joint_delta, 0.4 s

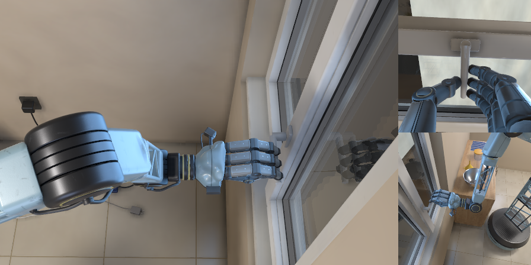R joints 32 65 20 105 19 -84 -20, 847 -357 1169, 73 -69 0, -1 -1 100, 10, tips 0 -18 175, 30 15 177, 0 15 177, -30 15 177. Torso joints 772. Camera 350 -566 2271, 35 31 -88, 71 -71 4

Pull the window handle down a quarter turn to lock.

R499508508478518502485490t500522490i500488495m500488495r500488496 T499
